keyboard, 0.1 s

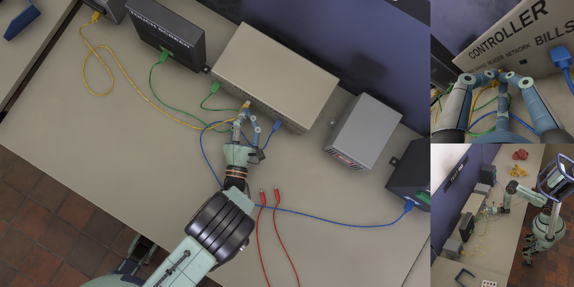R 92 1134 209, 18 3 98, 44 89 -11, 4, tips 0 -15 146, 1 0 145, -11 8 146. Base. Camera 1184, 0 99 11, 100 0 0

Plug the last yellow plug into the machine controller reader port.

> d1 x4 thumb 0 2 -1 index -2 -1 -1 middle 2 -1 -2
